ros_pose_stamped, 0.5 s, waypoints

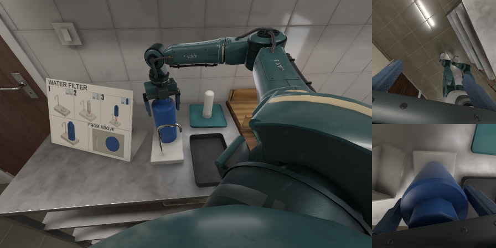R 473 -358 190, 0 0 -100, -47 -88 0, 105. L 402 377 521, 0 0 -100, 0 -100 0, 110. Base. Head -48 43. Camera 85 -62 559, 49 -54 -68, -74 -67 0
right_pose: {position: {x: 0.4726, y: -0.3579, z: 0.1902}, orientation: {x: 0.970, y: -0.243, z: -0.001, w: 0.001}}
right_gripper: {position: 0.1052}
left_pose: {position: {x: 0.4024, y: 0.3769, z: 0.5209}, orientation: {x: -1.000, y: -0.001, z: 0.000, w: 0.000}}
left_gripper: {position: 0.1100}
base: {forward: 0.0000, left: 0.0000, turn_left: 0.000}
head: {pan: -0.837, tilt: 0.751}

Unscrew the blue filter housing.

right_pose: {position: {x: 0.4725, y: -0.3583, z: 0.1904}, orientation: {x: 0.687, y: -0.727, z: -0.002, w: 0.001}}
left_pose: {position: {x: 0.4024, y: 0.3770, z: 0.5208}, orientation: {x: -1.000, y: -0.001, z: 0.000, w: 0.000}}
head: {pan: -0.835, tilt: 0.750}
